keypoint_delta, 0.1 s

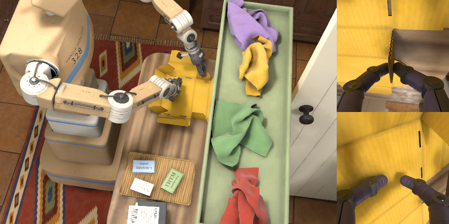R 60 1622 1002, 25 83 50, 36 -56 75, 17, tips 0 -16 144, 0 18 146. L 181 1592 1075, 39 90 -18, 14 14 98, 0, tips 0 7 146, 0 -9 147. Base. Camera 1646, 1 88 48, 100 -1 0

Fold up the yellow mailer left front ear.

R497510499487516477508487519t500473505i500500500 L494495499496501499496501499t500489494i500518490 B500500500
